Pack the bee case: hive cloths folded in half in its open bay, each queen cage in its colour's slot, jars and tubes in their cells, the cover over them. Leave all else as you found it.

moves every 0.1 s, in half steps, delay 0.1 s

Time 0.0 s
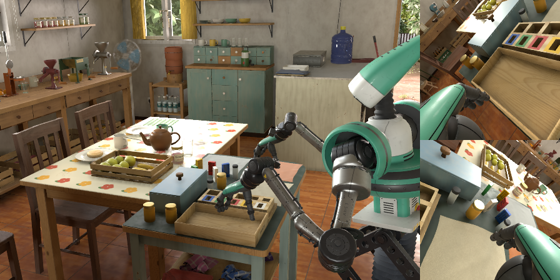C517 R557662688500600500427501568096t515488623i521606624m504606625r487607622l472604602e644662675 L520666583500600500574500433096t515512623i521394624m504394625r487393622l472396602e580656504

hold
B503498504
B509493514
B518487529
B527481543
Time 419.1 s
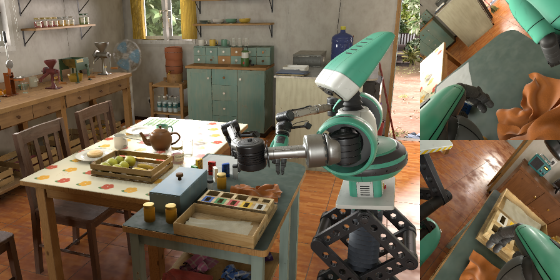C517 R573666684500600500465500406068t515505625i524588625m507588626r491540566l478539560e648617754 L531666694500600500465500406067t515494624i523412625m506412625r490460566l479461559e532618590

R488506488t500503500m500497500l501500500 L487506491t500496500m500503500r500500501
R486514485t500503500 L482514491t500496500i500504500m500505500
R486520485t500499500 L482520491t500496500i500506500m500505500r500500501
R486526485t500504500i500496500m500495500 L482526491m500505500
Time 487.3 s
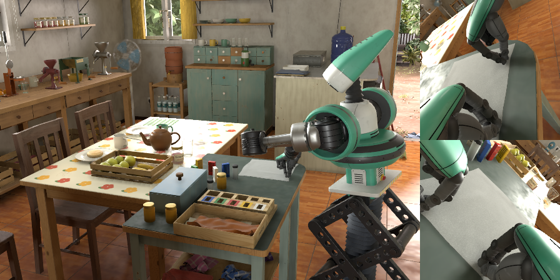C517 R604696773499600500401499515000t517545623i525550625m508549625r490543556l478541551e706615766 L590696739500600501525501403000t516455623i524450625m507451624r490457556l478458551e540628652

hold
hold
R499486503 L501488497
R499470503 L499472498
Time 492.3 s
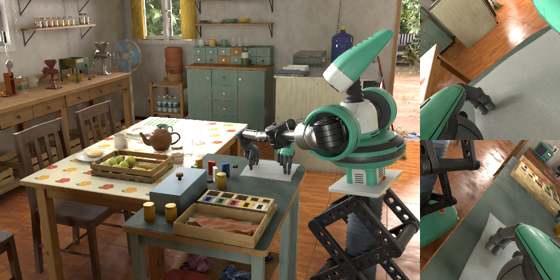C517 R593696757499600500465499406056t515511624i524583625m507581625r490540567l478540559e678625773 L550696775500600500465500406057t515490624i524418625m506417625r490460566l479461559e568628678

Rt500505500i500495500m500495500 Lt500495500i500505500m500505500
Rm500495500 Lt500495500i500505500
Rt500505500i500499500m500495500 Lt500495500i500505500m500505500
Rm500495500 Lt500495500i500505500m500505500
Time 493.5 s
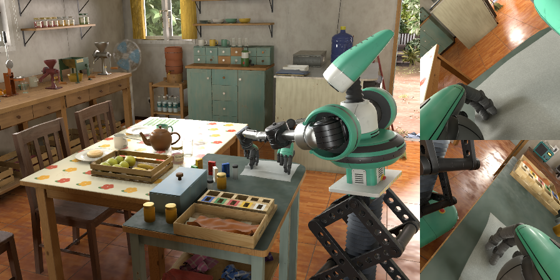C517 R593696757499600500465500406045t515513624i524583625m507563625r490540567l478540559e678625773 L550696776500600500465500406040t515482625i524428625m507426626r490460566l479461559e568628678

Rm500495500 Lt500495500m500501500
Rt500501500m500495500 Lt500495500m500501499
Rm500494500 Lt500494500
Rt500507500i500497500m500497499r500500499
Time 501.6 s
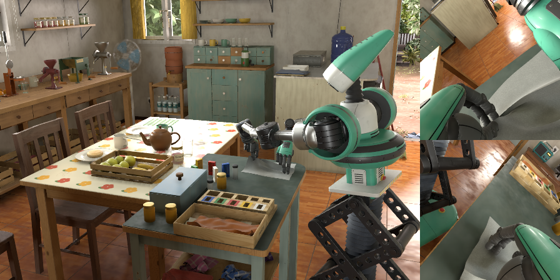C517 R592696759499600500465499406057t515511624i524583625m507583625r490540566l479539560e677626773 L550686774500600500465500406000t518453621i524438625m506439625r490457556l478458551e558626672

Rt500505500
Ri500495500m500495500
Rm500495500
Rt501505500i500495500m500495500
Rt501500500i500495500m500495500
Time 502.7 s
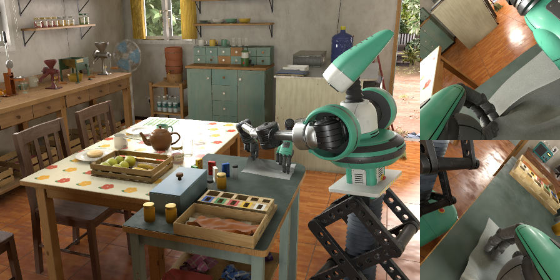C517 R592696758499600499465499406048t515512624i524579626m506572626r490540566l479539560e677626773 L550686774500600500465500406000t518453621i524438625m506439625r490457556l478458551e558626672

Ri499494499m500499499
Ri499494499
Ri500494500
Ri500496500
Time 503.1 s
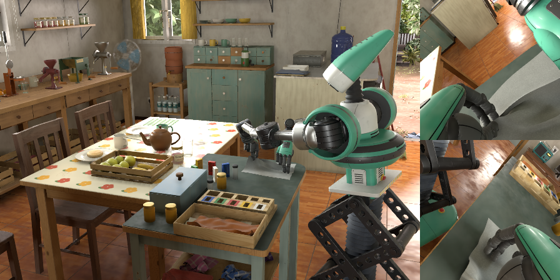C517 R592696759499600500465499406044t515513624i524574625m506571625r490540566l479539560e677626773 L550686774500600500465500406000t518453621i524438625m506439625r490457556l478458551e558626672

Rt500499500i500495500
Ri500494500m500501500
hold
Rt500511499i499495499m500496499r500500499l500500499
Rt501521497i499490498m500491498r500500497l500500497
Rt502529494i498486496m499487496l501500497
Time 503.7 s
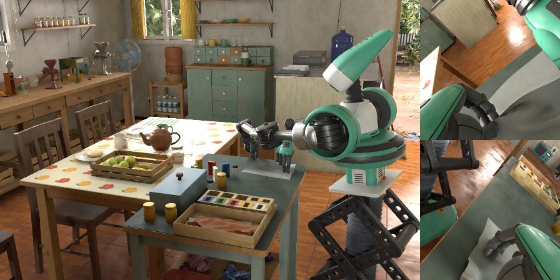C517 R592696758499600499465499406033t515521623i524572626m506567624r490540565l478539559e677626773 L550686774500600500465500406000t518453621i524438625m506439625r490457556l478458551e558626672

Rt502523494i499484496m499489496r500500497
Rt501515496i499487497m499491498r500500497l501501498
Rt501508498i499490498m500494499l501500498
Rt500505499i499493499m500495500r500500497l500500498
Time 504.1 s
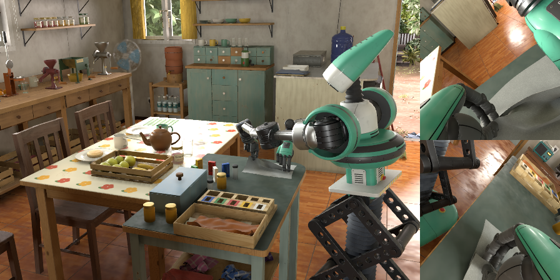C517 R592697759500600500465500406000t517543619i523557623m505556621r490540561l479540555e677626773 L550686774500600500465500406000t518453621i524438625m506439625r490457556l478458551e558626672

Rt501506498i499493498m500494499r500500497l500500498
Rt501508498i499492498m500493499l500500498
Rt501509497i499491498m500493498r500501497l500501498
Rt501510497i499490498m500492498l500501498
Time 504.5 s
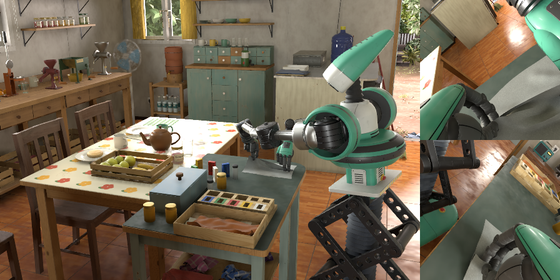C517 R592696759500600500465500406000t517543620i522556624m506554623r491540558l479540553e677626773 L550686774500600500465500406000t518453621i524438625m506439625r490457556l478458551e558626672

Rt501511496i499489497m500491497
Rm499491496r499501499l500501499
Rt501514495i498488496m499490496l500501499
Rr499501499
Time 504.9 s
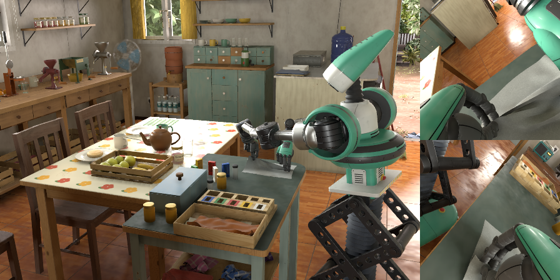C517 R592696759500600500465500406000t517542621i523555625m506552624r490542557l478542551e677626773 L550686774500600500465500406000t518453621i524438625m506439625r490457556l478458551e558626672

Rr500502499
Rt501515494i498488495m499490495
Ri498487495
hold
R501504502
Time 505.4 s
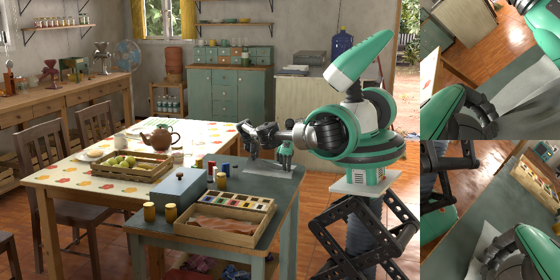C517 R592696759500600500465500406000t517542621i524554625m504550623r490543556l478542551e677626773 L550686774500600500465500406000t518453621i524438625m506439625r490457556l478458551e558626672

R501502502t501516494m501491496
hold
R501502502t500516493
R503502501t500517493i496486495m499490495
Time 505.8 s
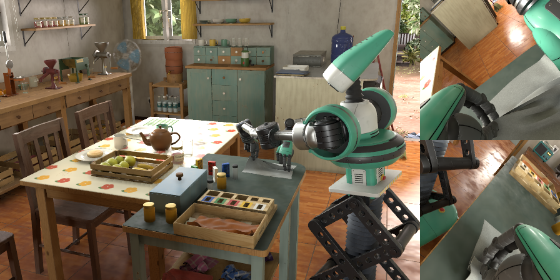C517 R592696759499600500465500406000t518543622i524554625m506550624r490543556l478542551e677626773 L550686774500600500465500406000t518453621i524438625m506439625r490457556l478458551e558626672

R503500501
hold
Rt501518492i498485494m501490495
Ri498485494
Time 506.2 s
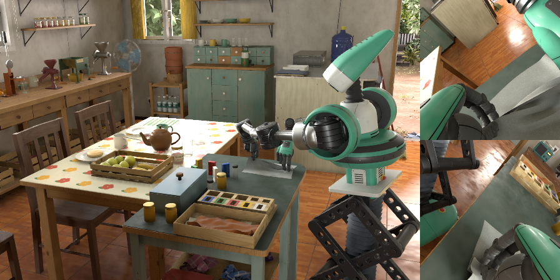C517 R592696759500600500465500406000t517542622i523554626m503548624r490543556l478542551e677626773 L550686774500600500465500406000t518453621i524438625m506439625r490457556l478458551e558626672

hold
R502498499
R502492499
R501486502
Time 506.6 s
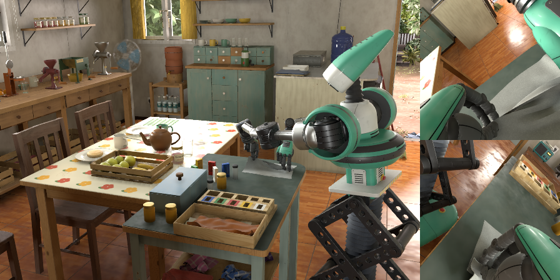C517 R592695759500600500465500406000t517542622i525553626m503547623r490543556l478542551e677626773 L550686774500600500465500406000t518453621i524438625m506439625r490457556l478458551e558626672

R500476500
R501466497
R501462497
R501466497
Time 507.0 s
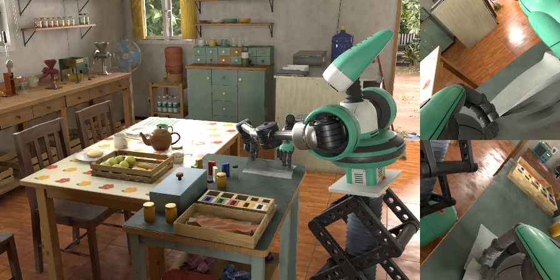C517 R593689759500600500465500406000t517542622i525553626m503546623r490543556l478542551e678624773 L550686774500600500465500406000t518453621i524438625m506439625r490457556l478458551e558626672

R501478497e504486503
hold
hold
hold
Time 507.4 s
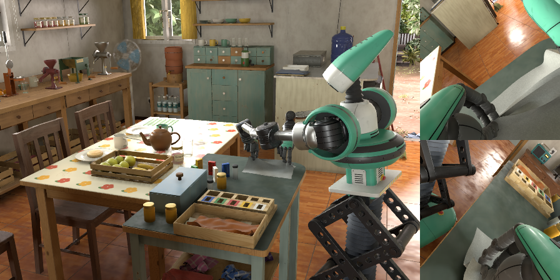C517 R593686759500600500465500406000t517542622i525553626m503546623r490543556l478542551e679622774 L550686774500600500465500406000t518453621i524438625m506439625r490457556l478458551e557626672

hold
R502480499 L502480499
R502460499 L501460497
R503446496 L500446496
R503444492 L504444494
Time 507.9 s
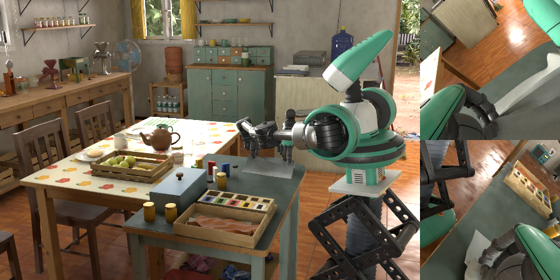C517 R593681759500600500465500406000t517542622i525553626m503546623r490543556l478542551e680620774 L550681774500600500465500406000t518453621i524438625m506439625r490457556l478458551e555624671

R505442491 L505442493e479470488
R507442488 L505442491
R507440481 L507440488
R507442474 L510440484
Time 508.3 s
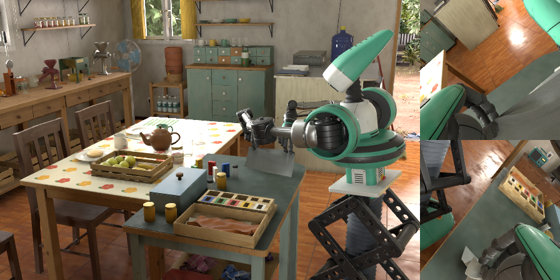C517 R594669756499600500465500406000t517542622i525553626m503546623r490543556l478542551e682617774 L551669773500600500465500406000t518453621i524438625m506439625r490457556l478458551e550618668

R507440472500502500500 L511440481500502500500
R508444470500504500500 L511442481500504500500
R507446468499508498500 L513446480500508500500
R506450466499510498500 L514448482500510500500
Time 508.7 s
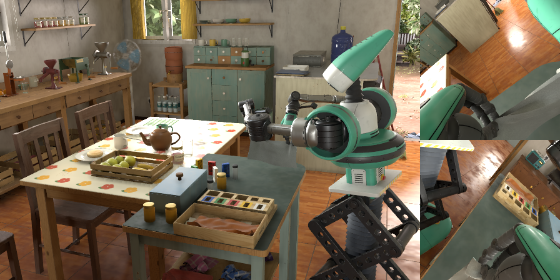C517 R595657751499600500463500407000t517542622i525553626m503546623r490543556l478542551e684614774 L553657769500600500463500407000t518453621i524438625m506439625r490457556l478458551e546614664

R506452466500512500500 L514452482500512500500e490476489
R508454465500512500500 L514454482499512498500e492474493
R508458465498512501500e510482497 L514458482497512499500
R505464469498510501500e508482498 L513464485500510500500
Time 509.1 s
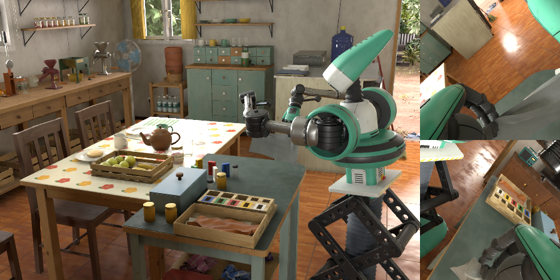C517 R596648744500600500456500410000t517542622i525553626m503546623r490543556l478542551e686611774 L556648766500600500456500410000t518453621i524438625m506439625r490457556l478458551e544609662

R503478479 L506476490500506500500
R502494490499502498500 L502494495
hold
hold
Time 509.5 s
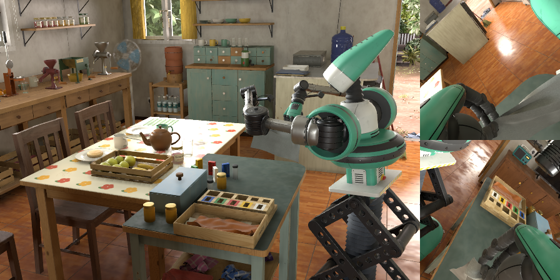C517 R597644740500600500452500412000t517542622i525553626m503546623r490543556l478542551e686610773 L558644764500600500452500412000t518453621i524438625m506439625r490457556l478458551e544608661

hold
hold
hold
hold
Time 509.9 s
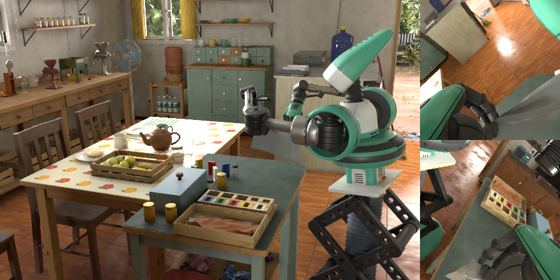C517 R597644740500600499452499412000t517542622i525553626m503546623r490543556l478542551e686610774 L558644764500600500452500412000t518453621i524438625m506439625r490457556l478458551e544608661

hold
hold
hold
L500498500
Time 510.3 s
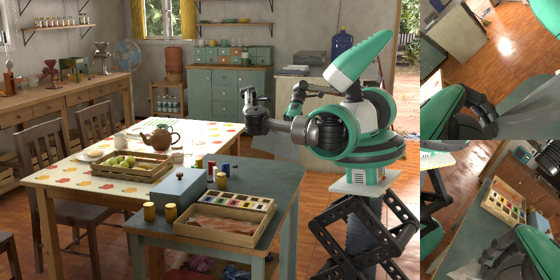C517 R597644740500600499452499412000t517542622i525553626m503546623r490543556l478542551e686610774 L558644764500600500452500412000t518453621i524438625m506439625r490457556l478458551e544608661

hold
hold
hold
hold
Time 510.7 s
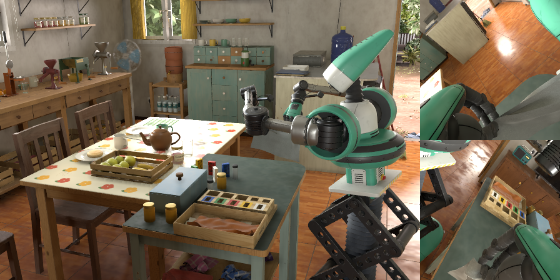C517 R597644740500600499452499412000t517542622i525553626m503546623r490543556l478542551e686610773 L558644764500600500452500412000t518453621i524438625m506439625r490457556l478458551e544608661

hold
hold
hold
hold
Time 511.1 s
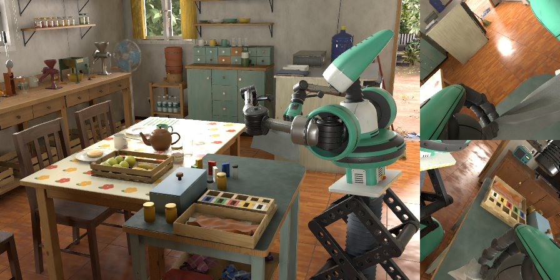C517 R597644740500600499452499412000t517542622i525553626m503546623r490543556l478542551e686610774 L558644764500600500452500412000t518453621i524438625m506439625r490457556l478458551e544608661

hold
hold
hold
B500501501
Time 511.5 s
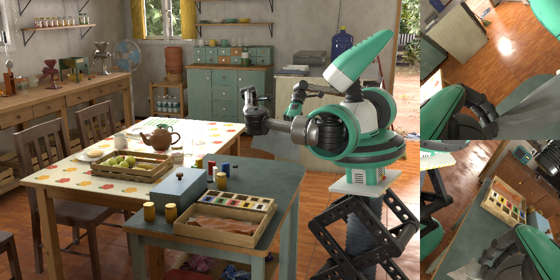C517 R597644740500600499452499412000t517542622i525553626m503546623r490543556l478542551e686610774 L558644764500600500452500412000t518453621i524438625m506439625r490457556l478458551e544608661

B498508511
B495519528
B492531547
B489540559
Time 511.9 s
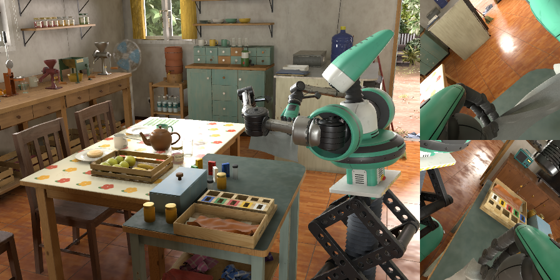C517 R588644732500600499459499409000t517542622i525553626m503546623r490543556l478542551e675610770 L548644753500600499459499409000t518453621i524438625m506439625r490457556l478458551e541608648

B487544565
B488543563
B490536555
B493526540
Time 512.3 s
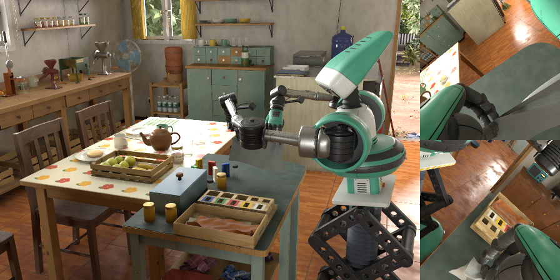C517 R568644701500600500475500403000t517543622i525553626m503546623r490543556l478542551e647610756 L524644715501600500476501403000t518453621i524438625m506439625r490457556l478458551e536608613

B496513521
hold
hold
hold
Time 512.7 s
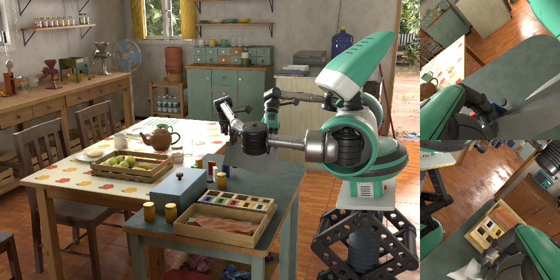C517 R565644696500600499479500402000t517543622i525553626m503546623r490543556l478542551e642610753 L521644708500600500479500402000t518453621i524438625m506439625r490457556l478458551e536608606

Rt501518492
hold
hold
hold
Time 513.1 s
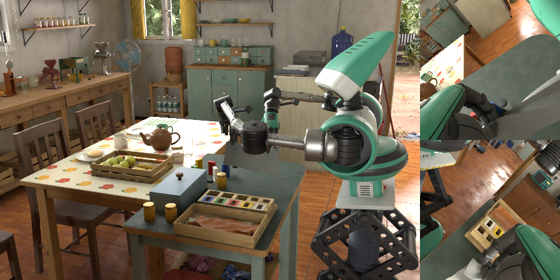C517 R565644696500600500479500402000t517543622i525553626m503546623r490543556l478542551e642610753 L521644708500600500479500402000t518453621i524438625m506439625r490457556l478458551e536608606

hold
hold
hold
hold
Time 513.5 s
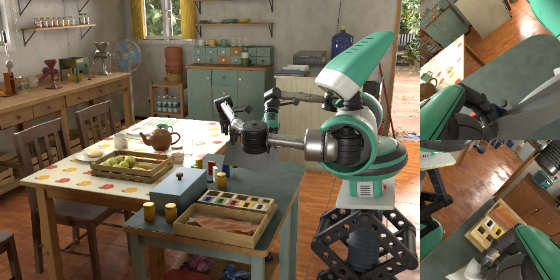C517 R565644696500600499479499402000t517543622i525553626m503546623r490543556l478542551e642610753 L521644708500600500479500402000t518453621i524438625m506439625r490457556l478458551e536608606

hold
hold
hold
hold
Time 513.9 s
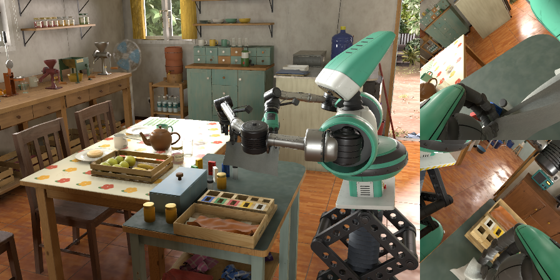C517 R565644696500600499479499402000t517543622i525553626m503546623r490543556l478542551e642610753 L521644708500600500479500402000t518453621i524438625m506439625r490457556l478458551e536608606

hold
hold
hold
hold
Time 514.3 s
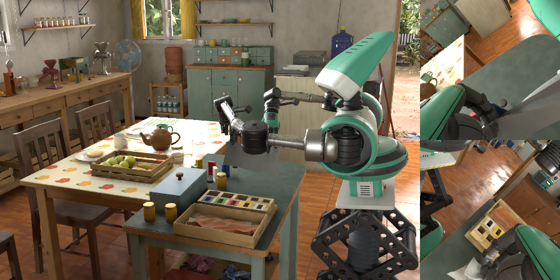C517 R565644696500600499479499402000t517543622i525553626m503546623r490543556l478542551e642610753 L521644708500600500479500402000t518453621i524438625m506439625r490457556l478458551e536608606

hold
hold
hold
hold
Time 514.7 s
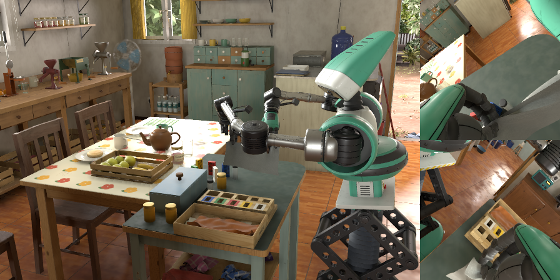C517 R565644696500600499479499402000t517543622i525553626m503546623r490543556l478542551e642610753 L521644708500600500479500402000t518453621i524438625m506439625r490457556l478458551e536608606

hold
hold
hold
hold
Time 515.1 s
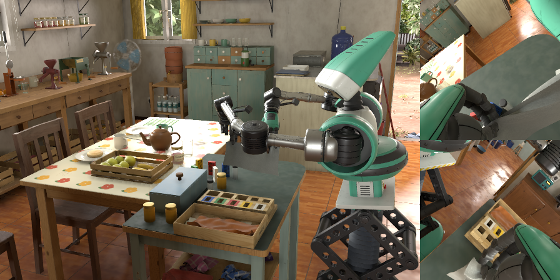C517 R565644696500600499479499402000t517543622i525553626m503546623r490543556l478542551e642610753 L521644708500600500479500402000t518453621i524438625m506439625r490457556l478458551e536608606

hold
hold
hold
hold
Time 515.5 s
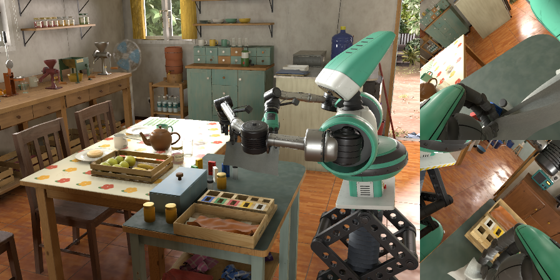C517 R565644696500600499479499402000t517543622i525553626m503546623r490543556l478542551e642610753 L521644708500600500479500402000t518453621i524438625m506439625r490457556l478458551e536608606

hold
hold
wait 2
R501502484500504500500 L501502488500504500500
R501506466500508500500 L501506479500510500500
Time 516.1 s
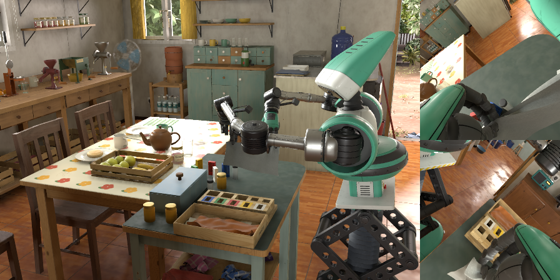C517 R565644696500600499479499402000t517543622i525553626m503546623r490543556l478542551e641610753 L521644708500600500479500402000t518453621i524438625m506439625r490457556l478458551e536608605

R501510455500512500500 L499510471500512500500
R499510456500512500500 L497510470500512500500
R500512458500512500500 L496514469500512500500
R500516458500512500500 L496516469500512500500
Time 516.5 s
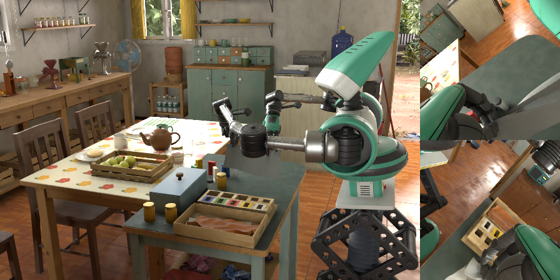C517 R565646688501600499471500404000t517543622i525553626m503546623r490543556l478542551e639611753 L521646702500600500471500404000t518453621i524438625m506439625r490457556l478458551e534611601

R497518457500510500500 L495518467500510500500
R497520457501508502500 L494520465500506500500
R495524458 L492526464
R496530460 L491530462
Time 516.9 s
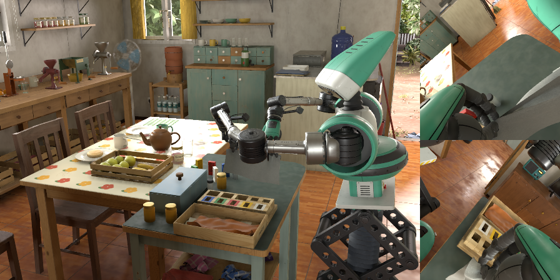C517 R564650679500600500465500406000t517543622i525553626m503546623r490543556l478542551e635612753 L520650696500600500465500406000t518453621i524438625m506439625r490457556l478458551e533614594

R493534459 L490534461500500500500
R493536459e470508492 L489536459e495514458
R492536460e467506492 L487536460e496512460
R490534461 L484534459
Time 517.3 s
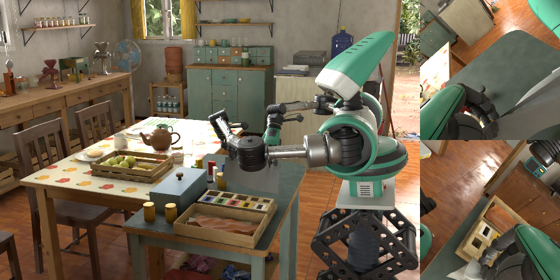C517 R562657671500600500465500406000t517543622i525553626m503546623r490543556l478542551e628614751 L518657688500600500465500406000t518453621i524438625m506439625r490457556l478458551e532617586

R486534458 L482534458
R484532457 L480530459
R483532455 L479530457
R482530453 L478528455
